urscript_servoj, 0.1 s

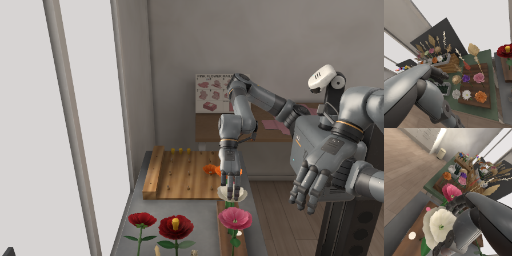R joints 111 46 -82 115 109 -44 8, 425 151 252, 1 0 -100, 11 99 0, 83, tips 16 -3 123, 28 96 124, 6 97 124, -13 40 66. L joints 106 136 -58 103 -84 107 -155, 299 478 472, 1 0 -100, -82 -58 -1, 96, tips 17 13 122, 29 -106 123, 6 -107 125, -18 -107 121. Torso joints 584. Base. Camera 594 1067 910, -3 -91 -42, -100 4 -1
servoj([1.9352, 0.8036, -1.4276, 2.0127, 1.9029, -0.7678, 0.1459]) # right
rq_move(34) # right
set_thumb([0.016, -0.003, 0.123]) # right
set_index([0.028, 0.096, 0.124]) # right
set_middle([0.006, 0.097, 0.124]) # right
set_ring([-0.013, 0.040, 0.066]) # right
servoj([1.8559, 2.3657, -1.0073, 1.8043, -1.4732, 1.8645, -2.7018]) # left
rq_move(0) # left
set_thumb([0.017, 0.013, 0.122]) # left
set_index([0.029, -0.106, 0.123]) # left
set_middle([0.006, -0.107, 0.125]) # left
set_ring([-0.018, -0.107, 0.121]) # left
set_torso([0.584])
set_base([0.000, 0.000, 0.0000])

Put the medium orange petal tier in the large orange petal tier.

servoj([1.9370, 0.8044, -1.4217, 2.0094, 1.9089, -0.7742, 0.1434]) # right
rq_move(33) # right
set_thumb([0.016, -0.004, 0.123]) # right
set_index([0.028, 0.097, 0.124]) # right
set_middle([0.006, 0.096, 0.124]) # right
set_ring([-0.013, 0.040, 0.067]) # right
set_base([0.000, 0.000, 0.0002])
